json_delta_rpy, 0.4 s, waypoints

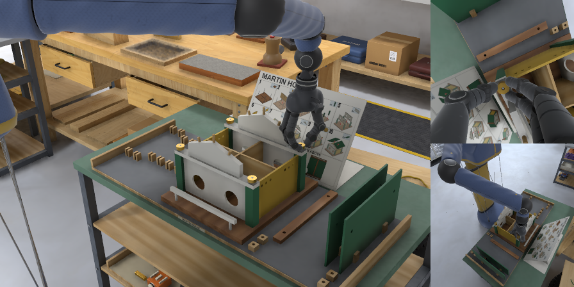R 868 -459 198, -3 0 -100, -91 41 3, 13, tips 0 -20 177, 15 15 177, -15 17 178. Base. Camera -241 -1312 968, 58 65 -49, 73 -68 -3

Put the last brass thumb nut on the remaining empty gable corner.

{"arm": {"position": {"x": -0.7, "y": -0.4, "z": -0.9}, "rotation": {"roll": 0.1, "pitch": 0.1, "yaw": -6.0}, "grip": 0.07, "thumb": {"thumb_x": 0.0, "thumb_y": -0.1, "thumb_z": 0.0}}}
